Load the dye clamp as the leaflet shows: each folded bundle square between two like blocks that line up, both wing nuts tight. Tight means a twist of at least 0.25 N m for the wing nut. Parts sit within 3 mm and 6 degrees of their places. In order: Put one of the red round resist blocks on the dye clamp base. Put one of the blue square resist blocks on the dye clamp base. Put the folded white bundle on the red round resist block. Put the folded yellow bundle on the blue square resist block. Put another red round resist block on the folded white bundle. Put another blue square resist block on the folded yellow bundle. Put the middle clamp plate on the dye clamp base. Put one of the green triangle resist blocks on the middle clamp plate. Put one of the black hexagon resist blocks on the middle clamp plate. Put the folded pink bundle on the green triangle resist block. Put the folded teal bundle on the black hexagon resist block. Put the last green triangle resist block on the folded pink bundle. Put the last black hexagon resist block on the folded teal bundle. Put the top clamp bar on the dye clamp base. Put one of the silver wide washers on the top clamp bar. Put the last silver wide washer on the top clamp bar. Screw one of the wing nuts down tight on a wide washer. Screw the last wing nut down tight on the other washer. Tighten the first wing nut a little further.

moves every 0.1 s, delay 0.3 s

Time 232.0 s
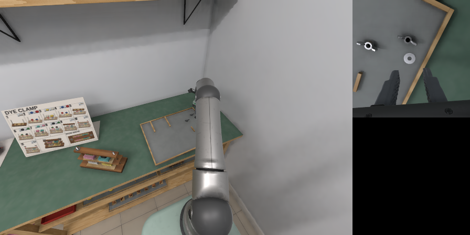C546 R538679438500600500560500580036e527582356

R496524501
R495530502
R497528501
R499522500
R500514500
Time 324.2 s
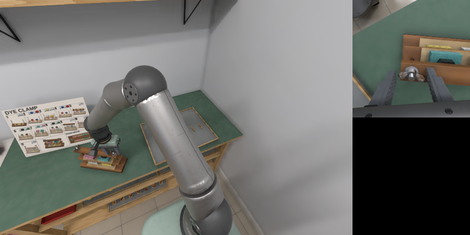C546 R414661341500600500401500487046e479544316

hold
hold
R500500500500500500460
R500500500500500500460
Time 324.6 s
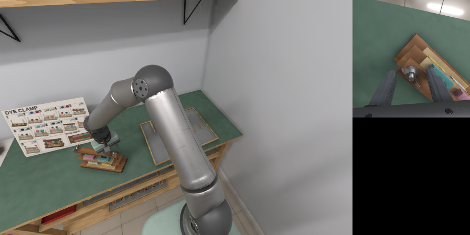C546 R414661341500600500423500437046e482547322

R500500500500500500460
R500500500500500500492
R500500500500502500493
R500500500500515500493e496496491
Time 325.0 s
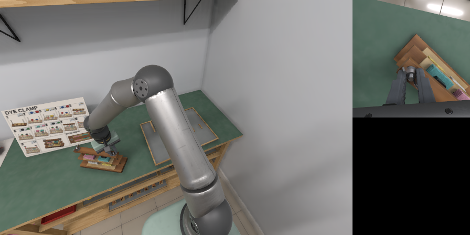C546 R414661341500600499423500436015e482547322

R500500500500532500493
R500500500501540500500
R500500500501542500500
R500500500500542500500
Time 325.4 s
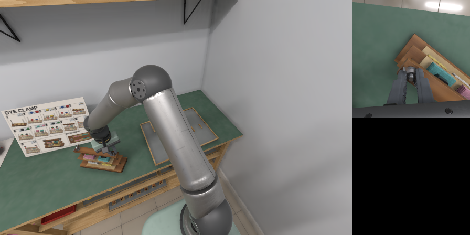C546 R414661341500600499417500444014e481546321

R500500500500541500500
R500500500500528500500
R500500500500511500500
hold
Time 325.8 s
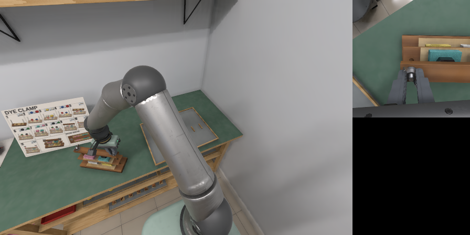C546 R414661341500600500401500512014e478544315

hold
R500500500500515500504
R500500500500527500500
R500500500500519500500
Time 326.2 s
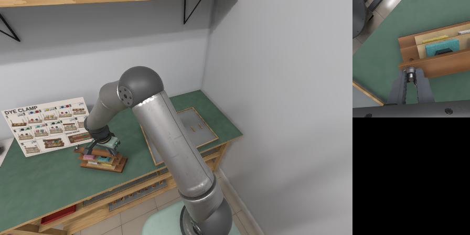C546 R414661341500600500404500529014e477543314

hold
hold
hold
hold
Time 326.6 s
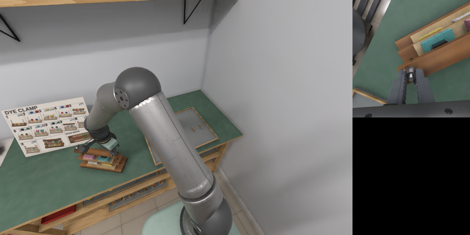C546 R414661341499600500415500552014e476543312

R500500500500515500500
R500500500500527500500
R500500500500519500500
R500500501500507500500
hold
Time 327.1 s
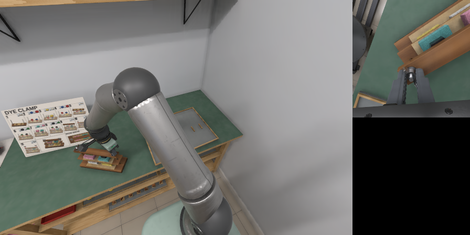C546 R414661341499600500423500564014e475543311

hold
R500500500500515500500
R500500500500527500500
R500500500500520500500
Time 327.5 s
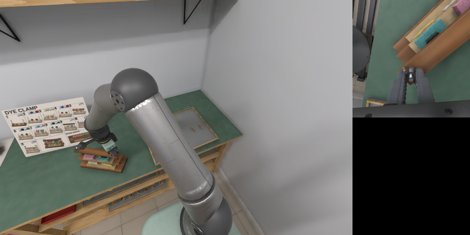C546 R414661341499600500431500572014e474542310

hold
hold
R500500500500515499500
R500500500500527499500
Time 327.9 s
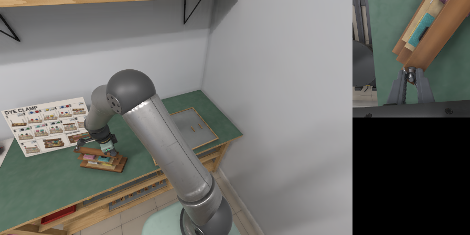C546 R414661341499600500452500588014e473542308

R500500500500519500500
R500500501500507500500
hold
hold
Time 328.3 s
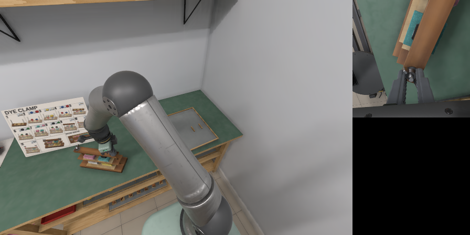C546 R414661341500600500473500596014e472542306

R500500500500515500500
R500500500500527500500
R500500500500520500500
hold
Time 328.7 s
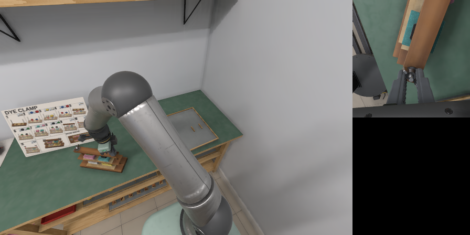C546 R414661341500600500479500598014e471542306

hold
R500500501500515500500
R500500501500527500500
R500500500500520500500
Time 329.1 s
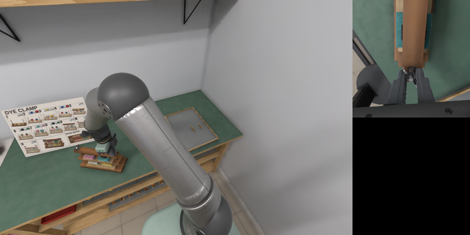C546 R414661341500600500501500600014e470542304

R500500500500508500500
hold
hold
R500500501500515500500
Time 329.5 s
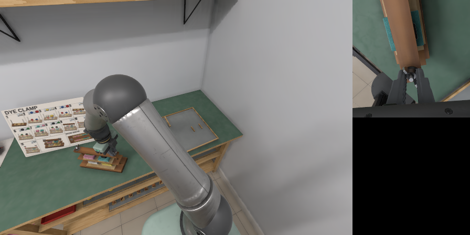C546 R414661341500600499527501596014e469542302

R500500501500528500500
R500500500500520500500
R500500500500507500500
hold
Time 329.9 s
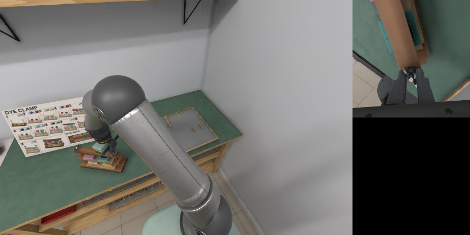C546 R414661341499600499541501591014e468542302

hold
R500500501500516500500e494501492
R500500501500529499500
R500500500500522499500
R500500501500511500500
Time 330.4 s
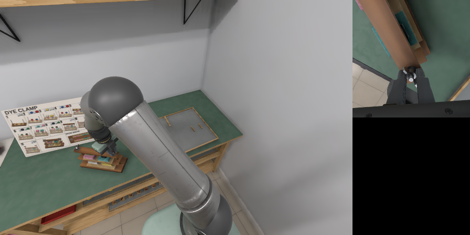C546 R414661341499600500550501587014e467542300

hold
hold
hold
R501500501500499500526
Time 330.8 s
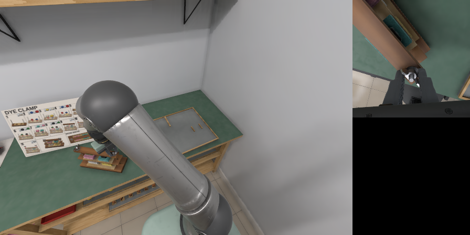C546 R414661341500600500569500573021e465542297

R501500501500494500500
R500500500500494500500
R500500499500496500500
hold
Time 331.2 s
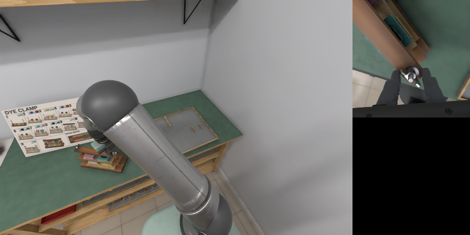C546 R414661341500600500566500575046e465542298

R500501500
hold
hold
hold
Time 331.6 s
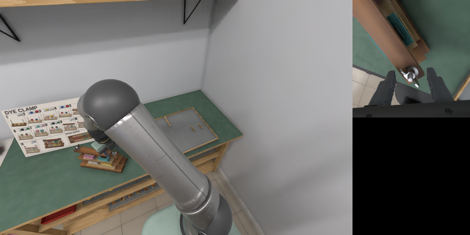C546 R414661341500600500562500579047e466542298

R500498500
R500488500
R499477500500498500500
R493472501500492500500
R485473502500485500500
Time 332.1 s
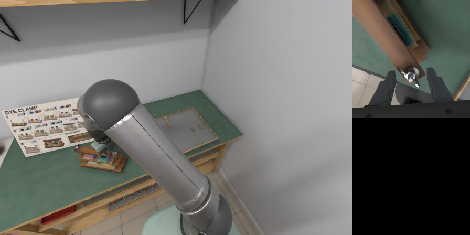C546 R414661341500600500562500579047e466542298

R476483504500477500500
R468495504500469500500
R465501505500466500500
R466501505500466500500
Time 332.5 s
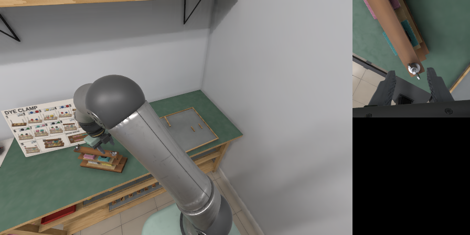C546 R409649342500600500547500588047e469539297

R466500505500466500500
R465501505500466500500
R466501505500467501500
R466501504500467501500
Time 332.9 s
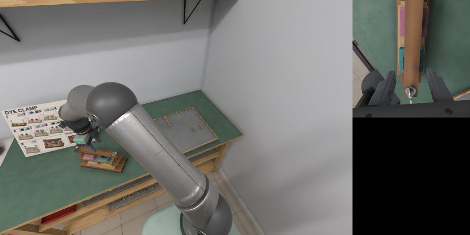C546 R394649344500600500497500600047e463546302

R466501505500466500500
R465501505500466500500
R466501505500467501500
R470501504500470501500
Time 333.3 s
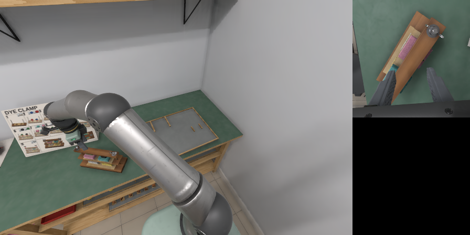C546 R379649346500600500447501585047e456557309

R479505503501479501500
R488509502501488501500
R494506500
R498502500500499500500
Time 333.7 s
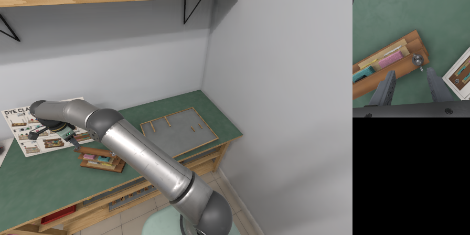C546 R365649348500600499414501551047e447573313

hold
hold
R500507501500502500485
R499514501500503500500
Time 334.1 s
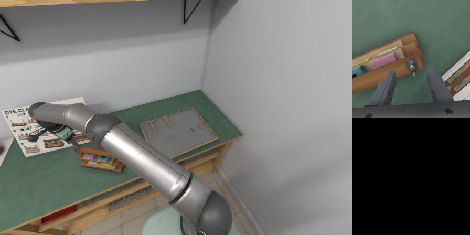C546 R363651349500600500411500545047e444578313

R499516501500502500500
R500514501500501500500
R500513501500501500500
R500511500
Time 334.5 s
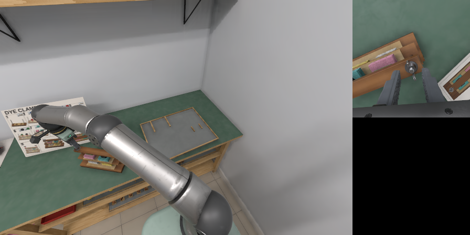C546 R363655349500600500412500547032e444580313

R500506500
hold
R500500500
hold
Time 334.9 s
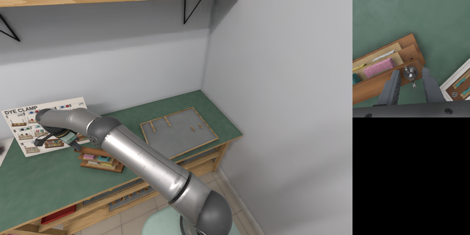C546 R362661349500600500412500548032e443582314

hold
hold
R500500500500500500468
hold
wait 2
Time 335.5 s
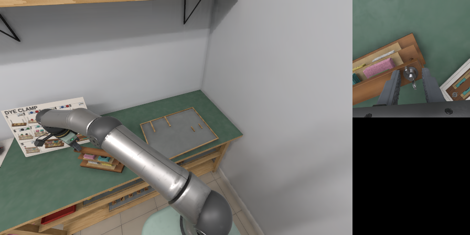C546 R362661349500600500412500548032e443582314

R500500500500506500500
R500500500500516500500
R500500500500518500500
hold
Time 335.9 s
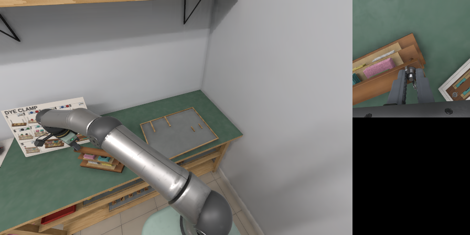C546 R362661349500600500412500548014e443582314

hold
R500500500500501500500
hold
R500500500500509500504
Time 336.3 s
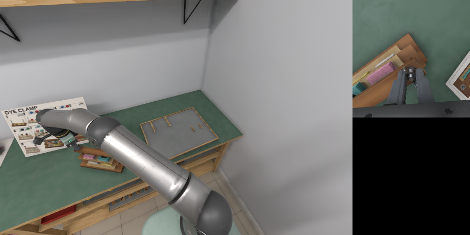C546 R362661349500600500423500564014e443582313

R500500500500522500500
R500500500500524500500
R500500500500513500500
hold
R500500500500502500500
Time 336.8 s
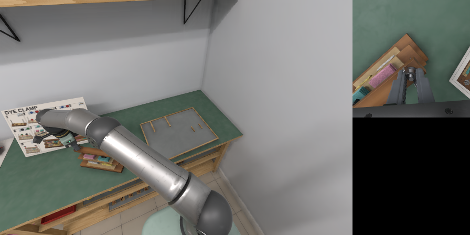C546 R362661349500600500434500575014e443582312

hold
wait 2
R500500500500516500500
R500500500500528500500
R500500500500521500500
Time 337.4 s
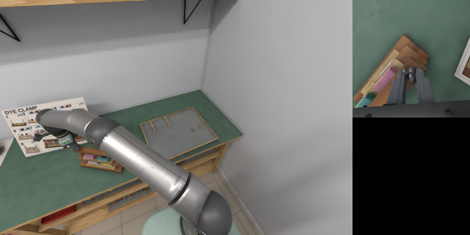C546 R362661349500600500442500581014e443582312

hold
R500500500500503500504
hold
hold
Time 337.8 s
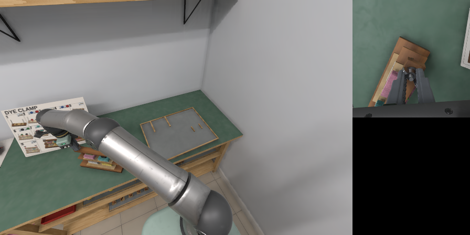C546 R362661349500600500464500593014e442581311

hold
R500501500500516500500
R500501500500528500500
R500501500500520500500
R500501500500508500500
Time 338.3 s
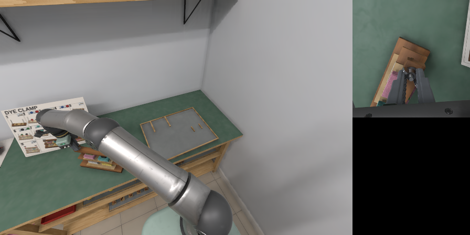C546 R362661349500600500468500595015e442581311

hold
hold
R500501500500516500492
R500501500500529500500
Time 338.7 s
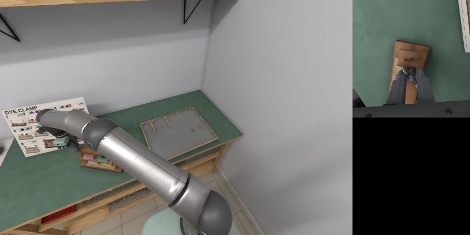C546 R362661349499600500489500599015e442581310

R500501500500521500500
hold
R500501500500504500500
hold
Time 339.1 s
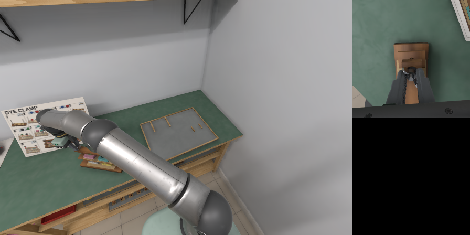C546 R362661349499600500513500599015e441581310

hold
hold
hold
R500503500500516500500
R500505500500528500500
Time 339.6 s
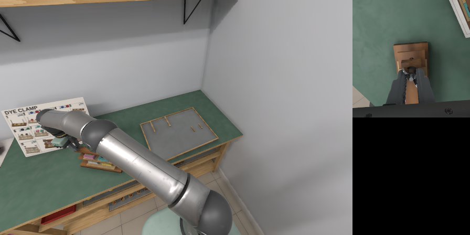C546 R362661349499600500516500599015e441581309

R500506500500521499500
R500506500500509499500
hold
R500506500500503500500
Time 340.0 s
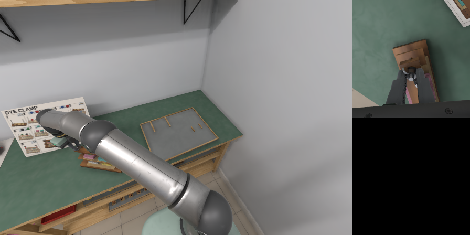C546 R362661349499600500534500594015e441581309

hold
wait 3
R500506500500517500500
R500506500499529500500
R500506500499522500500
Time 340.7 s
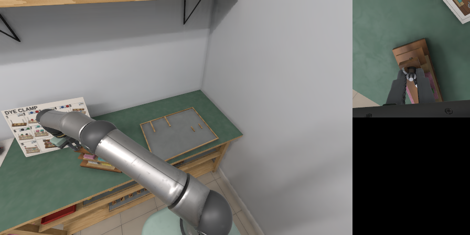C546 R362661349499600500540500592015e440581309

hold
hold
hold
R500506500500518500500
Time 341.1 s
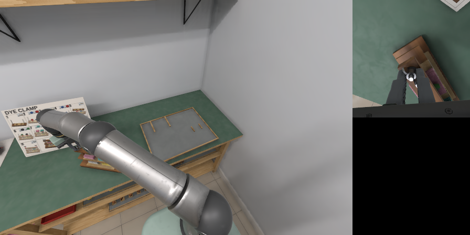C546 R362661349499600500561500579015e440581308

R500506500500530500500
R500506500500522500500
hold
hold
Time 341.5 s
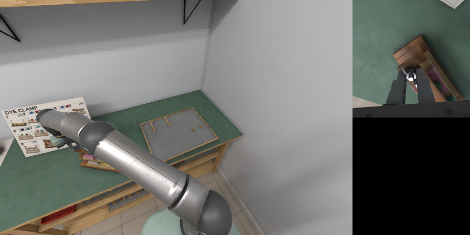C546 R362661349499600500569500573015e440581307

hold
hold
R500506500500518500500
R500506500500530500500
R500506500500522499500
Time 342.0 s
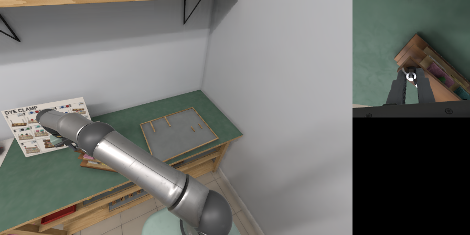C546 R362661349499600500580500560015e439581307

R500506500500510499500
hold
R500506500500504500500
hold
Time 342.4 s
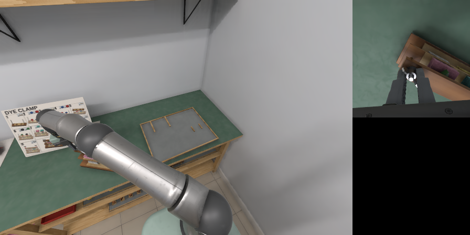C546 R362661349500600500592500539015e439582306

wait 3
R500506500500518500500
R500506500500530500500
R500506500500523500500
hold
